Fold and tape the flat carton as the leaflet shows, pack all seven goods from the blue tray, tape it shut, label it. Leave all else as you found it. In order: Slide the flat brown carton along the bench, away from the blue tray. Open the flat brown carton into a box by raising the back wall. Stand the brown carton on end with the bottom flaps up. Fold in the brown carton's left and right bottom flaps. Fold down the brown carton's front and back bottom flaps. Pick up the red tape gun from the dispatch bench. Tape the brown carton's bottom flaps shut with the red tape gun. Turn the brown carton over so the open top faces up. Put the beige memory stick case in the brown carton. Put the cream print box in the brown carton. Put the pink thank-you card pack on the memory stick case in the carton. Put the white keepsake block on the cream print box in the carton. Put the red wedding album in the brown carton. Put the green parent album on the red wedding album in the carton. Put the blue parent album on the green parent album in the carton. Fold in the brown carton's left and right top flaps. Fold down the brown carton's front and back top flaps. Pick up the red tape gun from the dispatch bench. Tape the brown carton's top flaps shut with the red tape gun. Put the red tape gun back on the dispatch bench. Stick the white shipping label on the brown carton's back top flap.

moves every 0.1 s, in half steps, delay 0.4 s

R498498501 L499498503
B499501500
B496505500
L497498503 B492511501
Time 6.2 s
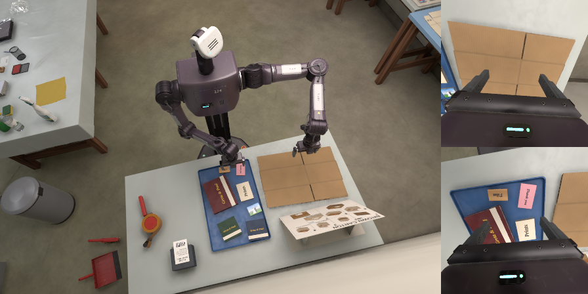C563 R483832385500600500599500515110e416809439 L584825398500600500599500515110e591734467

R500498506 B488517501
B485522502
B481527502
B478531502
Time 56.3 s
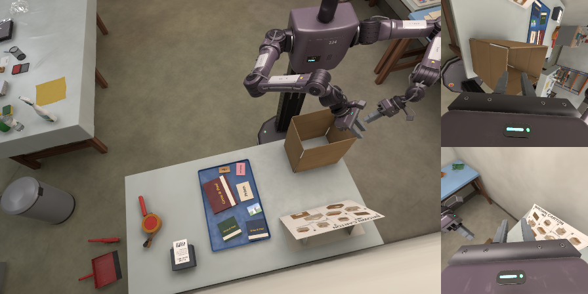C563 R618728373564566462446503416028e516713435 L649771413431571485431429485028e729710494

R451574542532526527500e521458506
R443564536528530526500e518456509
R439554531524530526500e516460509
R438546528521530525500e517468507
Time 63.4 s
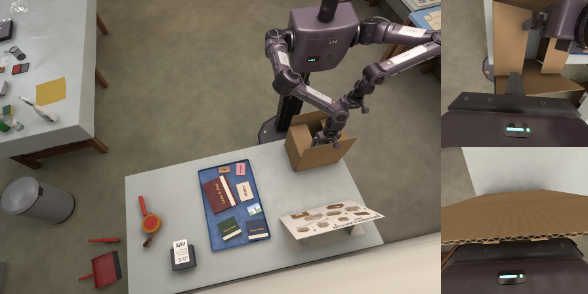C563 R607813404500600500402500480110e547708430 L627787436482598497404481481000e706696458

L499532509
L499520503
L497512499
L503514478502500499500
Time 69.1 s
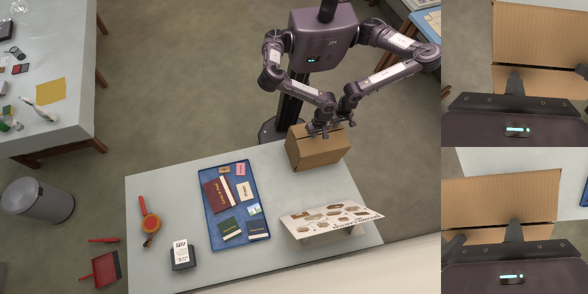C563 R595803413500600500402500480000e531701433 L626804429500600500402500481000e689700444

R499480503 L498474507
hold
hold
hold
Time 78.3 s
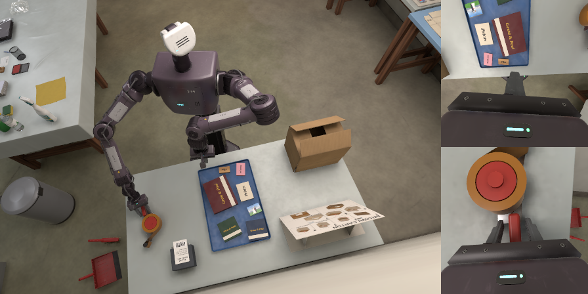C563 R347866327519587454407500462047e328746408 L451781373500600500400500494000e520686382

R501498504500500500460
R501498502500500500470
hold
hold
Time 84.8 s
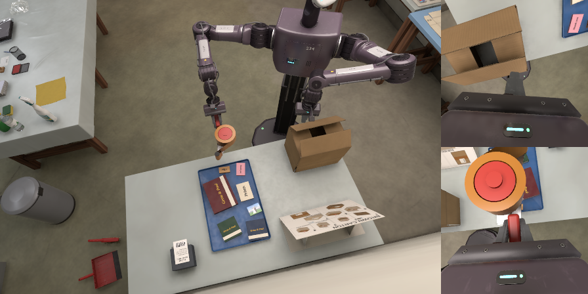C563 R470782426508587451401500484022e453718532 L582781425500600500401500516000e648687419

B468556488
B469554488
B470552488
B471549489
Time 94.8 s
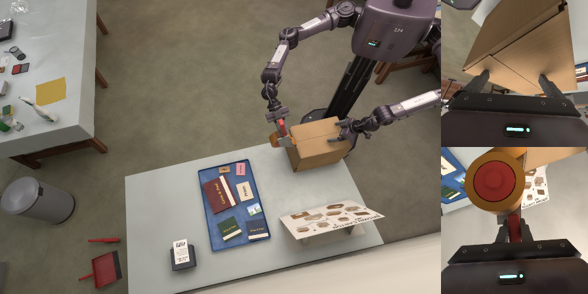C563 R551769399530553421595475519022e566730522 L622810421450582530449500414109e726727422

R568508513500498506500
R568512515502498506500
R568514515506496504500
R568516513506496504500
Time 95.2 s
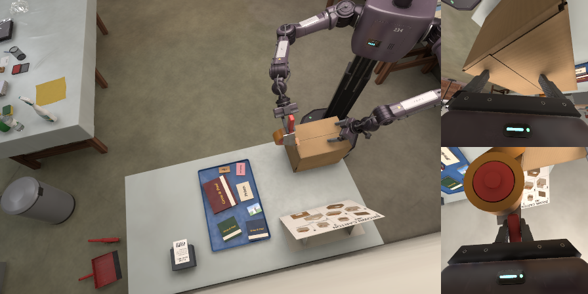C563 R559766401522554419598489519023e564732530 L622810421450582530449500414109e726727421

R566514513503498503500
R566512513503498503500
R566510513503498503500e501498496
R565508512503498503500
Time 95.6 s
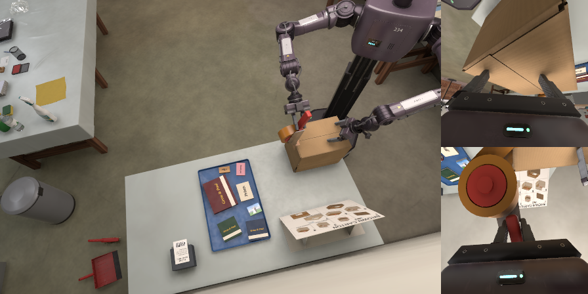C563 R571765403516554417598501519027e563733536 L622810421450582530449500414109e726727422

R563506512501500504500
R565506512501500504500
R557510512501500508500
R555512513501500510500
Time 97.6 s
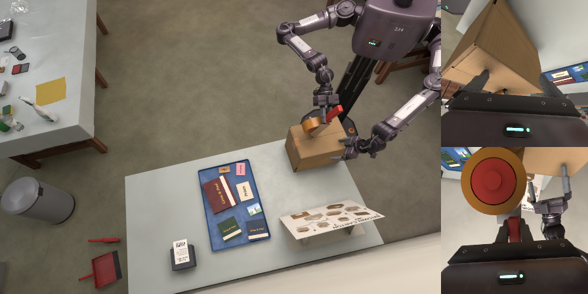C563 R601764410504553415595524519022e563733536 L622810394451582530449501414110e709727427

R576516512498498513500e509510463
R574516513498498513500
R573516515500500513500
R574516513500500513500
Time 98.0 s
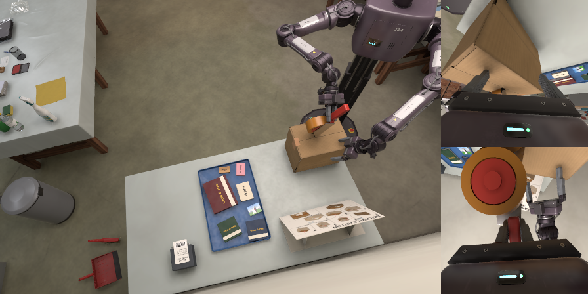C563 R609764411499552415593532518022e564734533 L622810394451582531449502414110e708727427

R574516513500500513500
R574518513498500511500
R574518513498500511500
R575520515500500513500
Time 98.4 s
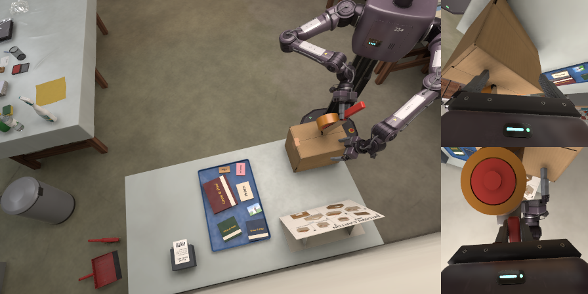C563 R625765414493549413588544518022e567737524 L622810394451582531449502414110e708727427

R575520515499498511500
R575520515499498511500
R574520513499500511500
R575518515499500509500e571548459
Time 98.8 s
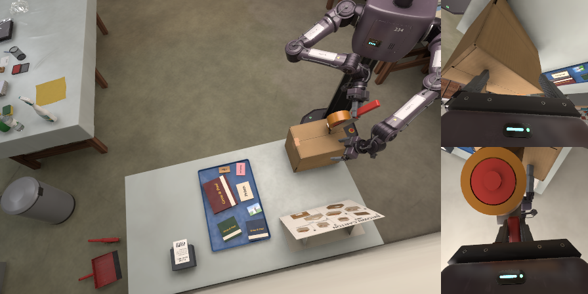C563 R640767417486545412582555516022e574742511 L622810394451581531449502414110e708727427

R575518515499500511500e569538462
R572518513499500515500e564522463
R566520513498500520500e559510463
R559528512495500523500e559500461
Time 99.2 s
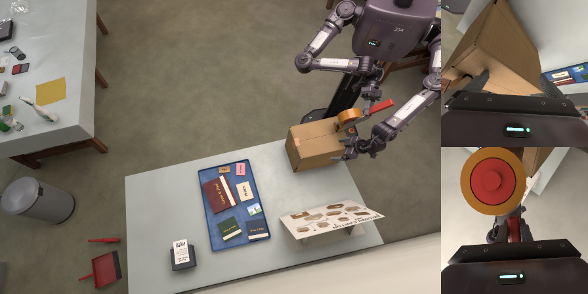C563 R655770420481541411574566515022e587754500 L622810394451581531449502414110e708727427

R551536512496500525500e553492463
R539540510495498527500e545488470
R525544506496498525500 L503512501
R510538503496500520500
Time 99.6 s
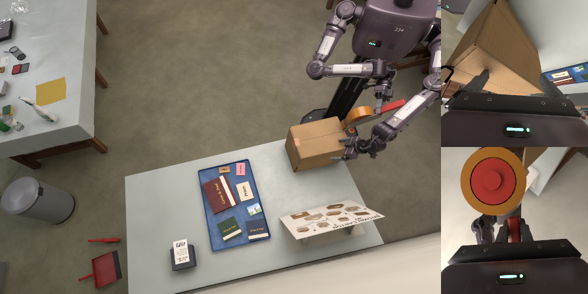C563 R670774423475537410564576513022e602761492 L622810394451581531449502414110e708727427

R497532503497500516500
R492534503
R489538499
R491540499
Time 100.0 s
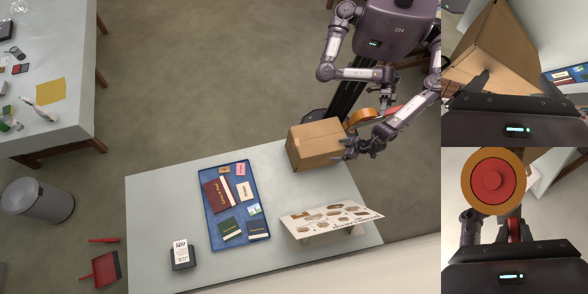C563 R678784424470528409549586510022e612759486 L622810394451581531449502414110e708727427

R491538499
R491522499
R494504500 L503508501
R501492502499500504500 L504490499
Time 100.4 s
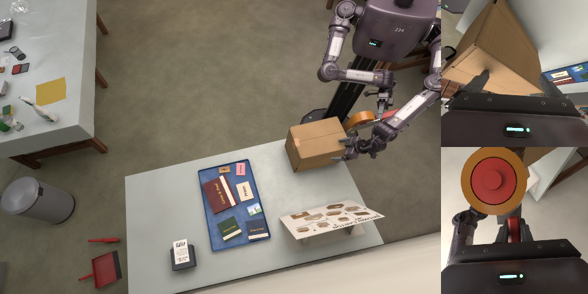C563 R678792425469527409548587510022e615757484 L622810394450581530449501414110e708727427

R512486504500500500500 L506466498
R522482509502500495500 L503444497
R525478512502500493500 L506440498
R520472510500500494500 L508440499
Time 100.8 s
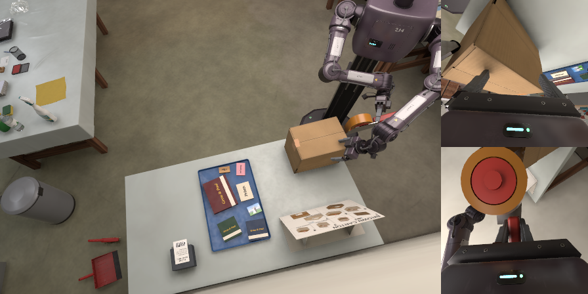C563 R678797424469526409547588510022e616756483 L622810394450581530450501414110e708727427

R513460508500500494500 L513444500
R504436505502500489500 L523446500
R496412501503500484500 L532446502e533464493
R494400502502500482500 L539446502
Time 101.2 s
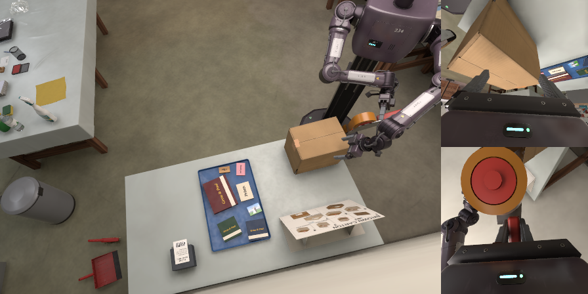C563 R682793425470529409551585511022e617758483 L622799392450582529449500414110e712722425

R495396504501500483500 L544446504
R495396504501500485500e520534523 L544444504
R497396503503500484500 L541444503
R495396504502500482500 L540446501
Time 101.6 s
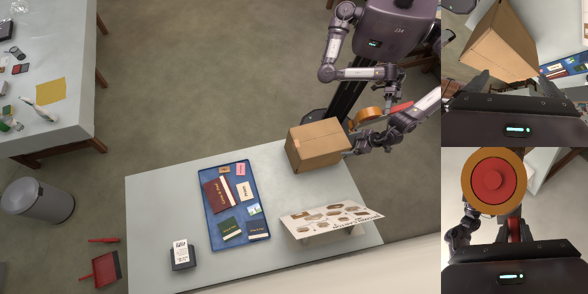C563 R683778425474535410560579513022e615762487 L628787390450582529449499414110e719714423

R492402503501500483500 L539450502
R494440502 L522470503
R497480503499500498500 L506490504
hold
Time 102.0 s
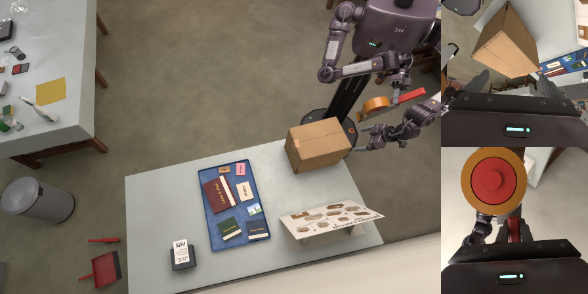C563 R682755425479541411571569515022e621771492 L638774390450582528450499414110e730707422

hold
hold
hold
R501496508 L501498508
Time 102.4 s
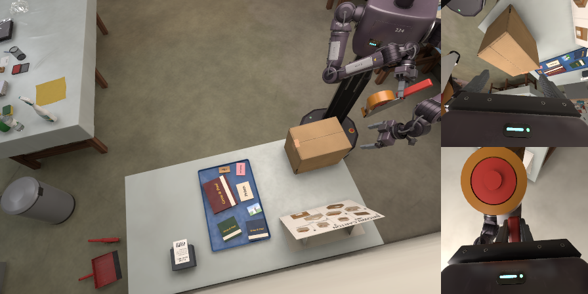C563 R681745425482543411575564516022e628774493 L642769390450582529449500414110e734703422

R499498509 L499498509
R498498507
hold
L498500505
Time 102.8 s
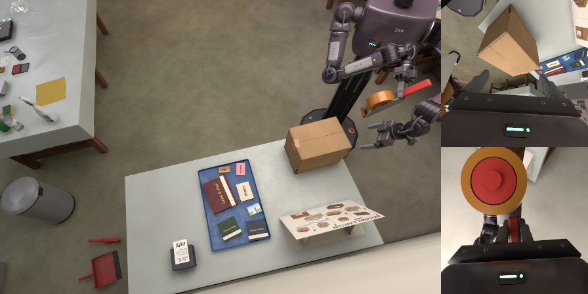C563 R681745425482543411575564516022e628773493 L642769390451582529449500414110e734703422

hold
R488504502497498503500 L498500505
R451526498492492501500 L491504503500498500500
R422540495487488498500 L484506501
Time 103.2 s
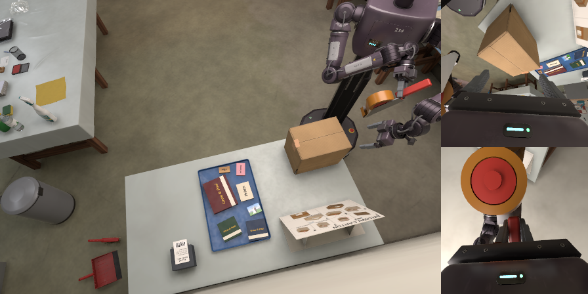C563 R681745425482543411575564516022e628774494 L642769390450582529449500414110e734703422

R425534496489490499500 L482506502500498500500
R446520497494494500500e417456511 L484504503
R466514499496496499500e435446501 L496502501
R474512498496494499500e420414494 L503500501
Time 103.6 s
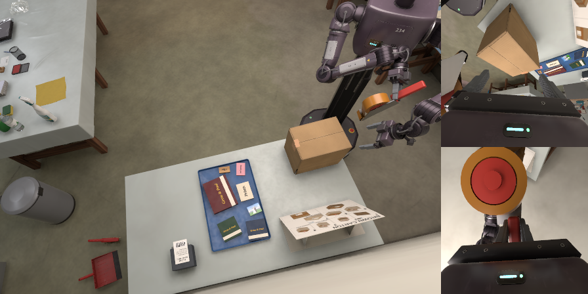C563 R675749424486539409575564516022e620774496 L641770390450582529450500413110e734704422

R473512496496494501500e406372492 L501500502500498500500
R458510495497496499500e408338502 L495502504
R443506494498498494500e415328523 L491502505
R436500492498498494500e433344546 L490504508
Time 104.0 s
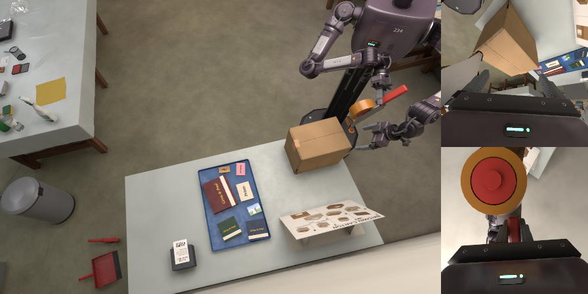C563 R663755423492534406576563517022e597764499 L637771390450582528450500413110e731705422

R434496493498498494500e449376562 L490502508
R420486489500498487500e451420586 L492500509
R401476481502500480500e456456606 L495502510
R389472477503500478500e463484608 L493504511
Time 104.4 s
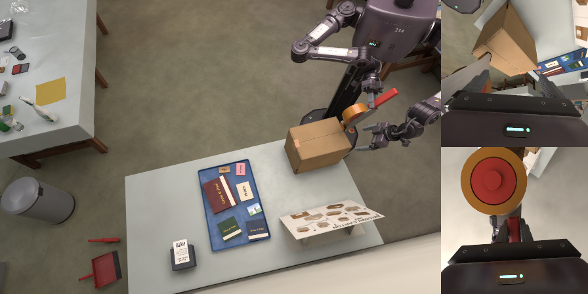C563 R654758421496533406578560518022e577732501 L637772389450582528451500413110e730705422

R386472476505500477500 L491502510
R387472477505500477500 L491502510
R387472477505500477500 L491504511
R389474477506500479500 L494504513
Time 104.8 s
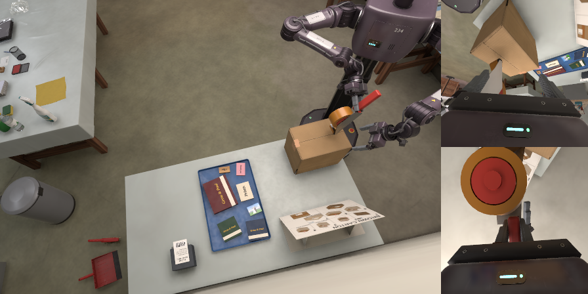C563 R634755417502535406585549520022e566713520 L634773390450582528451500413110e729706422

R390474476506502479500e499494528 L494502513
R390474476504502480500e500492513 L491504522
R386474476504502480500 L489506535
R384478476504500480500 L487506549
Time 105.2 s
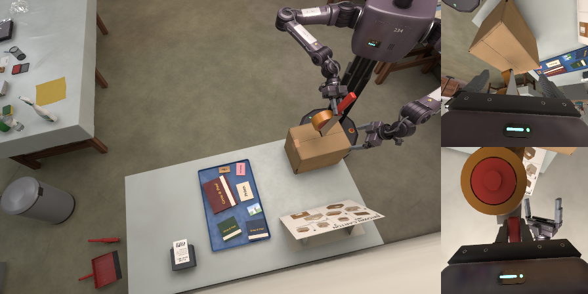C563 R608750411510538408593530522022e562714539 L632774392450582528451500413110e727707422

R383478474502500482500 L485506560
R383478474503502484500 L485506567
R383478474505502484500 L485508567
R388484475504500482500e508490436 L486512564
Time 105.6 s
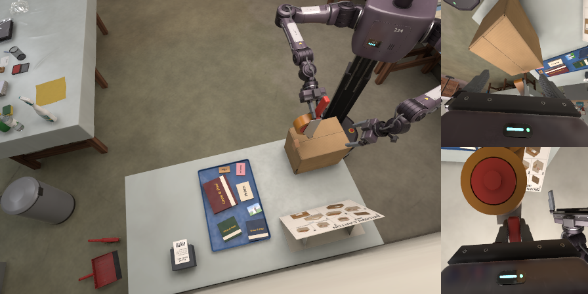C563 R582745405516539409597513523022e562714544 L628775398450582528451500413110e727708422

R397494478502502482500e513492428 L486518558
R425518483502502487500 L491536541e490518497
R455546492502502487500 L498552524e485522501
R480566498504502486500 L502562512e485530499
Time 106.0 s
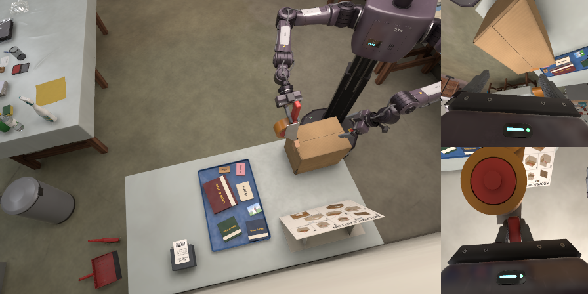C563 R555742399522540411597497523022e562713538 L624777412450582528451500413110e730711421

R494574502504500488500 L504566505e483534499
R501568502502500489500 L505560502
R501568504502502489500 L507556502
R501564504502502489500 L505550502
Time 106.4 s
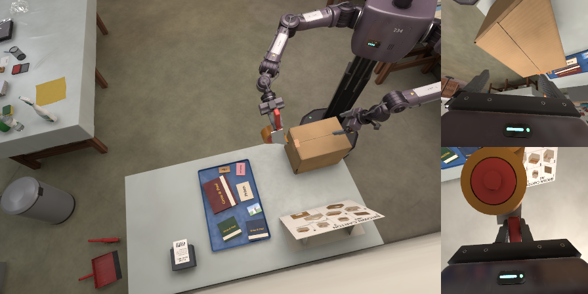C563 R540749396527539412596485522022e564714527 L621787419450582528451500413110e729715421

R503562503502500489500 L503548501
R505558502502500489500 L504540501
R510554503503500490500 L505528502
R510552505503500490500 L505520502
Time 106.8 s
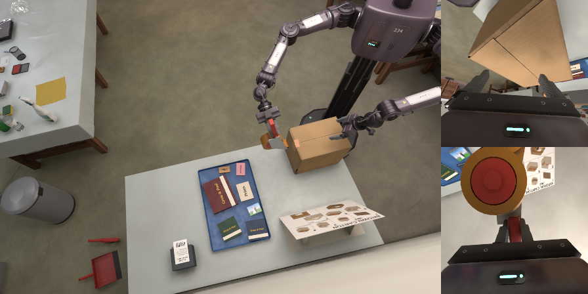C563 R539766395530538413594475521022e565722522 L622801419450582528451500413110e728722421

R511548507501500491500 L503516503
R510532505500500494500 L503510503
R505508502
L504512501
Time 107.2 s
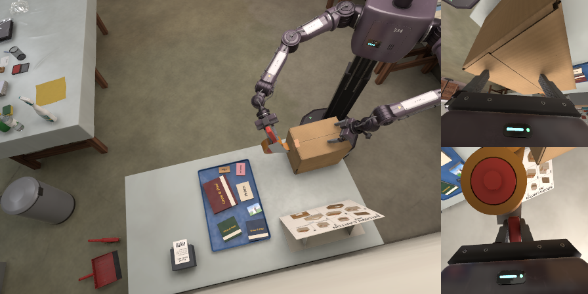C563 R539779395533537413592467521022e568730517 L622809419450582528451500413110e726726421

hold
hold
hold
hold
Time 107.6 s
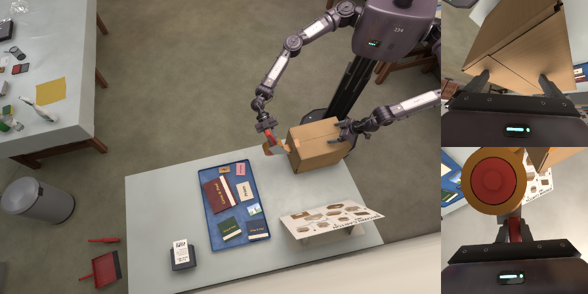C563 R539785396535536414590463521022e570735514 L621809420450582528451500413109e726727422

R506494498
hold
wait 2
R516496505
R530498509
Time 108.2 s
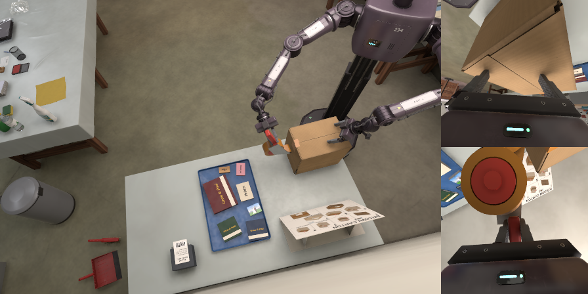C563 R540785395535536414590463521022e570735513 L621809420449581528451500413109e726728422

R535498511
R533496510
R523496505499498498500
hold
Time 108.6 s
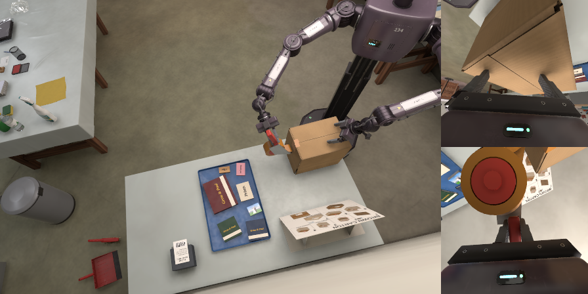C563 R542785395535536414591463521022e570735514 L621809419449581528451500413109e726728422

hold
R513482502502498495500
R515464501
R516454503501498496500
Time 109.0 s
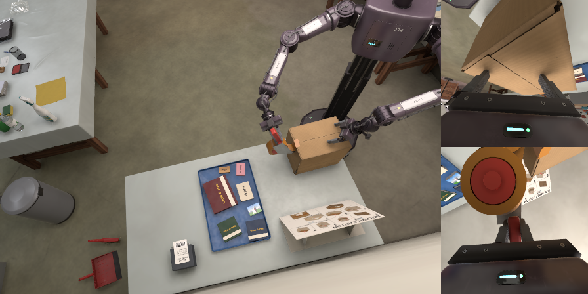C563 R546785397534536413591465521022e567734521 L621809420450582528451500413109e726727422

R516454503501498497500
R513454500500498500500
R510456499499498504500
R516458503496498508500
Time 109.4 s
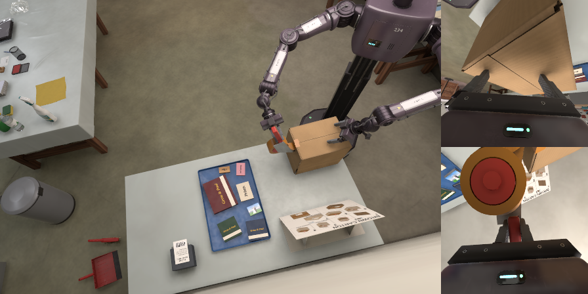C563 R546781397534537413592466521022e566733522 L621809419450582528451500413109e726727422

R522462507495500510500
R530470509496500512500
R539476508496500514500
R543488509498500513500e495484516
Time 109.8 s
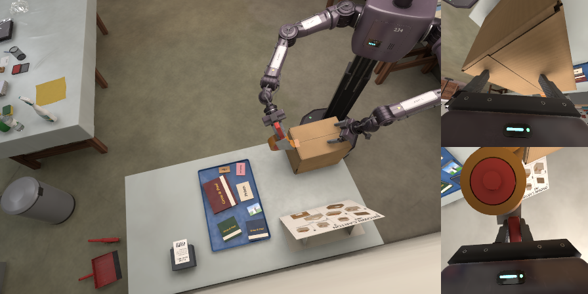C563 R548772397533538413593470522022e565728525 L621809419449582528451500413109e726727422

R548500511498500511500
R553504514498498511500
R553506514499500515500
R553506514498500518500
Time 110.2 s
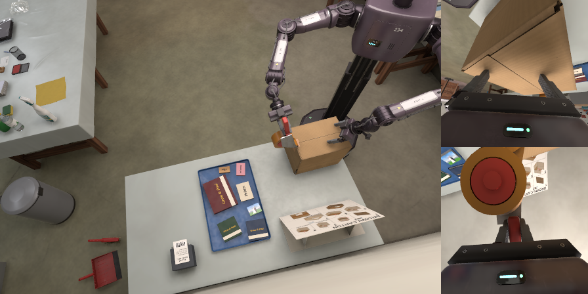C563 R555766399529538412595480522022e563725531 L621809419449582528451500413109e726728422

R555508513497498516500
R555510513499500515500
R555512513499500515500
R556512515499500515500
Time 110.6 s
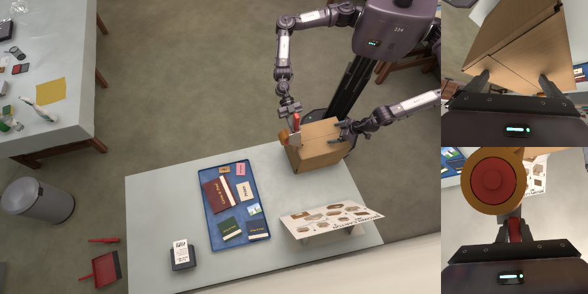C563 R566765401525538411597490522022e562723537 L621810419449582528451500413109e725728422

R556514515499498515500
R556514515499498515500
R555514513499500515500
R555514513499500515500
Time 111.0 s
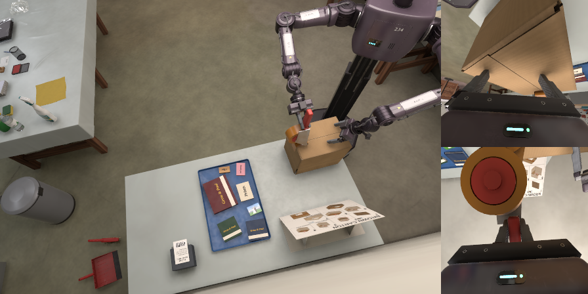C563 R577763404520538410597501522022e562723541 L621810419449581528451500413109e725728422

R556514515500500513500e500498494
R556512515500500513500e501496489
R553510514500498513500 L504508499
R534510507500498506500 L505490490499498498500
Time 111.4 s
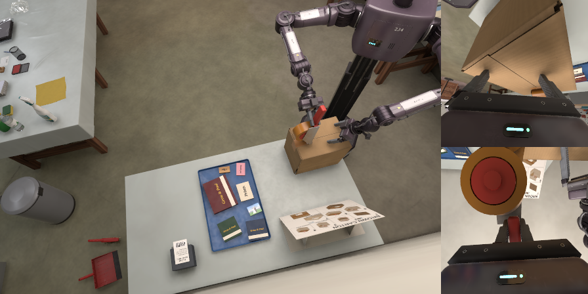C563 R589763406516538409596514522022e562723543 L621810419449581528451500413109e725728422

L503474472
L499474441
L501490415
L502500406
